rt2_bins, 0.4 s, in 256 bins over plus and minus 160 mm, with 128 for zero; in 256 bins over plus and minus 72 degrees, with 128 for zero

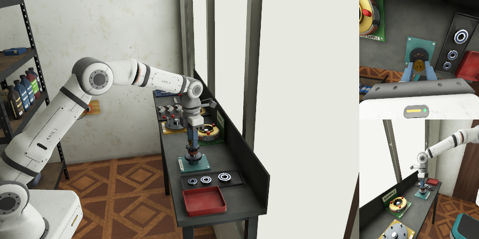R 548 436 110, -1 0 -100, 50 -87 0, 30. Camera 635 -608 700, -11 90 -43, 99 10 -5

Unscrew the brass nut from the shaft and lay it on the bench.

0 128 128 128 128 128 63 160
